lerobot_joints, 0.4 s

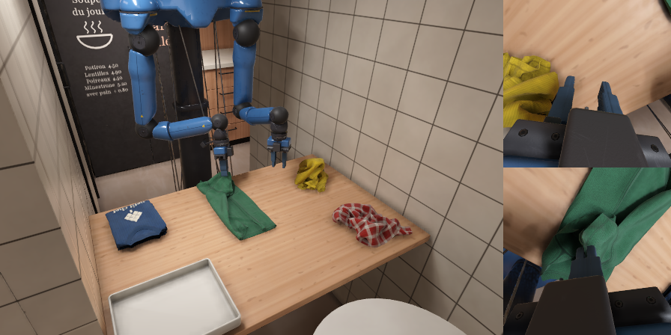R joints -58 -14 117 -17 -96 4, 288 0 85, 30 -6 -95, 74 -61 27, 3. L joints 2 -12 123 1 -105 -49, 375 226 116, 10 0 -99, -73 -68 -7, 36. Torso joints 757. Base. Camera 1377 -459 829, -75 41 -52, 47 88 1
{"right_j1.pos": -58.3, "right_j2.pos": -13.6, "right_j3.pos": 116.9, "right_j4.pos": -16.8, "right_j5.pos": -96.4, "right_j6.pos": 3.9, "right_grip.pos": 3, "left_j1.pos": 2.5, "left_j2.pos": -11.8, "left_j3.pos": 122.7, "left_j4.pos": 0.5, "left_j5.pos": -104.9, "left_j6.pos": -49.5, "left_grip.pos": 39, "t1.pos": 757.4, "forward.pos": 0.0, "left.pos": 0.0, "turn_left.pos": 0.0}

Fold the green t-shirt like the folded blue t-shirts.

{"right_j1.pos": -49.5, "right_j2.pos": -16.4, "right_j3.pos": 115.4, "right_j4.pos": -3.3, "right_j5.pos": -85.3, "right_j6.pos": -7.2, "right_grip.pos": 0, "left_j1.pos": -6.5, "left_j2.pos": -4.5, "left_j3.pos": 114.6, "left_j4.pos": -0.4, "left_j5.pos": -100.8, "left_j6.pos": -32.0, "left_grip.pos": 39, "t1.pos": 757.4, "forward.pos": 0.0, "left.pos": -0.1, "turn_left.pos": 0.0}
